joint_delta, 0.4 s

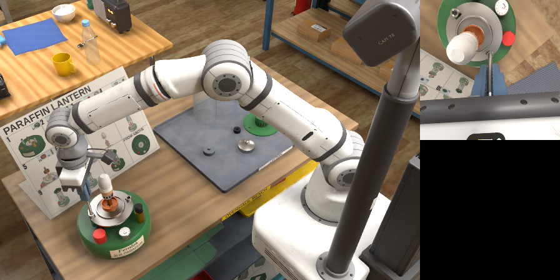R joints -54 42 75 0 63 6, 433 518 201, -1 -1 -100, -75 66 0, 7. Torso joints 559. Base. Camera -321 721 1074, 56 -45 -69, -63 -78 0

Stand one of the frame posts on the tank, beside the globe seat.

R501514503500485499493 T499 B500500500
